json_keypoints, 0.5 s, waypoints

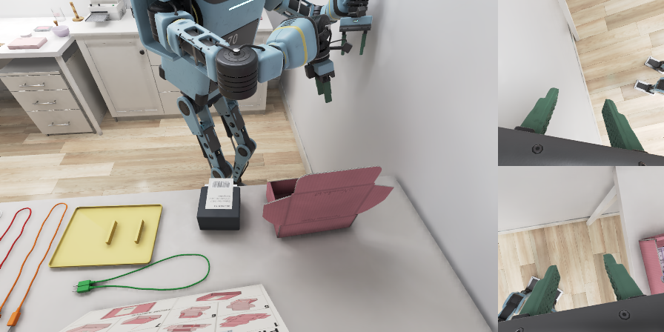R 478 -23 228, 35 7 -94, 66 -73 18, 58. L 455 287 258, 25 -26 -93, -96 -21 -19, 58. Base. Camera 693 -788 693, -38 56 -74, 82 57 1
{"right": {"points": [436.1, -31.7, 340.3, 451.8, 5.9, 220.8, 503.3, -51.3, 235.2]}, "left": {"points": [425.8, 318.5, 369.9, 417.8, 278.7, 250.4, 492.7, 295.1, 265.5]}, "base": [0.0, 0.0, 0.000]}

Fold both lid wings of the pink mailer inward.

{"right": {"points": [436.2, -31.9, 340.1, 452.0, 5.7, 220.7, 503.4, -51.6, 235.1]}, "left": {"points": [425.7, 318.6, 369.8, 417.8, 278.7, 250.3, 492.7, 295.1, 265.4]}, "base": [11.6, -17.5, -0.046]}
